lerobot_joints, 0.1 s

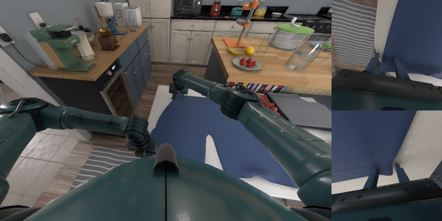R joints 72 3 -84 37 -121 63 -132, 674 -81 817, 37 -5 -93, 14 99 0, 46. L joints 70 34 -101 126 64 -83 -93, 290 88 815, 0 0 -100, -15 -99 0, 42. Torso joints 390. Base. Head 0 49. Camera 107 0 1315, 66 0 -75, 0 -100 0
{"right_j1.pos": 72.3, "right_j2.pos": 2.6, "right_j3.pos": -84.3, "right_j4.pos": 37.1, "right_j5.pos": -121.2, "right_j6.pos": 63.5, "right_j7.pos": -131.6, "right_grip.pos": 42, "left_j1.pos": 70.1, "left_j2.pos": 33.8, "left_j3.pos": -100.9, "left_j4.pos": 126.0, "left_j5.pos": 63.6, "left_j6.pos": -82.5, "left_j7.pos": -93.2, "left_grip.pos": 39, "t1.pos": 390.2, "forward.pos": 0.0, "left.pos": 0.0, "turn_left.pos": 0.0, "pan.pos": 0.1, "tilt.pos": 48.8}

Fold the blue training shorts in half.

{"right_j1.pos": 72.1, "right_j2.pos": 2.2, "right_j3.pos": -84.2, "right_j4.pos": 36.1, "right_j5.pos": -121.1, "right_j6.pos": 63.0, "right_j7.pos": -132.1, "right_grip.pos": 42, "left_j1.pos": 70.0, "left_j2.pos": 33.8, "left_j3.pos": -101.0, "left_j4.pos": 125.8, "left_j5.pos": 63.5, "left_j6.pos": -82.4, "left_j7.pos": -93.3, "left_grip.pos": 39, "t1.pos": 389.9, "forward.pos": 0.2, "left.pos": 0.0, "turn_left.pos": 0.0, "pan.pos": 0.1, "tilt.pos": 48.8}
